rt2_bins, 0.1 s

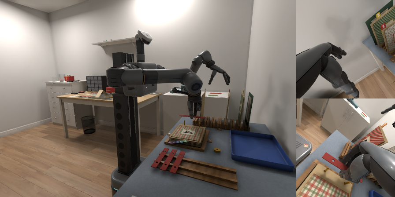R 492 -221 87, -1 1 -100, -1 100 1, 15, tips 17 31 123, 25 62 124, 6 63 124, -14 42 56. L 598 154 233, 0 0 -100, -100 0 0, 96, tips 17 13 122, 29 -106 123, 6 -107 125, -18 -107 121. Base. Camera 655 -1051 348, -46 87 -19, 89 46 -3

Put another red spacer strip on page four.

0 128 127 127 127 129 128 253 128 128 128 128 128 128 128 128 128 128 128 128 128 128 128 128 128 128 0 128 128 128 128 128 128 128 128 128 128 128 128 128 128 128
